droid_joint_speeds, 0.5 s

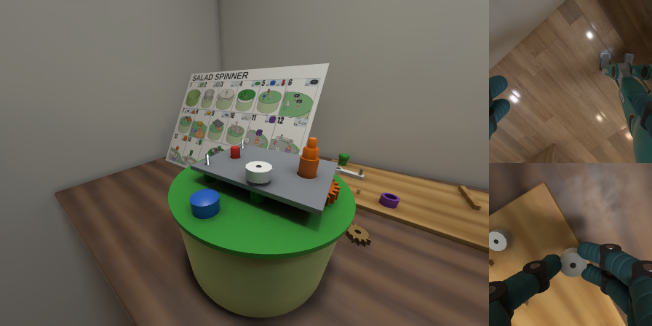R joints 57 128 -77 136 99 -53 -79, 220 -452 76, 1 1 -100, -20 98 1, 14, tips 0 -16 145, 12 14 146, -12 16 147. L joints 90 128 -55 127 -56 101 -63, 233 419 302, 1 0 -100, -1 -100 0, 112, tips 0 65 146, 12 -64 147, -12 -64 147. Torso joints 478. Base. Head -14 24. Camera 197 -22 216, 89 -22 -41, -24 -97 0

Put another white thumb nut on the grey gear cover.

[0.29, -0.52, 0.59, 0.12, 0.13, -0.67, -0.32, 1.00, 0.000, 0.006, -0.004, 0.000, -0.005, -0.001, 0.000, -0.007, -0.002, 0.00, 0.00, 0.00, 0.00, 0.00, 0.00, 0.00, 0.11, 0.000, 0.000, 0.000, 0.000, 0.000, 0.000, 0.000, 0.000, 0.000, 0.000, 0.000, 0.000, 0.000, 0.00, 0.00]
